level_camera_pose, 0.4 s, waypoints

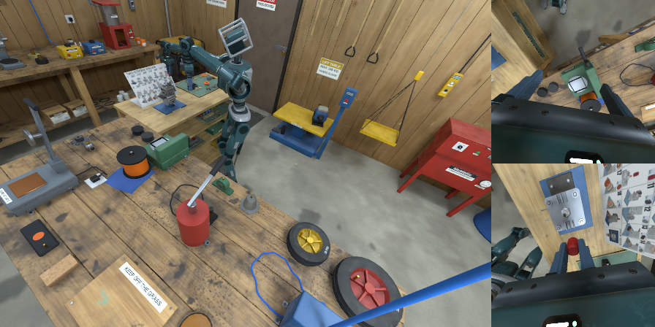R -560 727 1774, 0 100 0, -79 0 61, 21. L -266 536 1186, 0 100 0, 26 0 -97, 110. Base. Camera 1887, 8 69 72, 99 -12 0
R360682693500600500421500561021 L433634546500600500526500403110 B500500500

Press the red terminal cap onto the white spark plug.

R355683685499600500418500558011
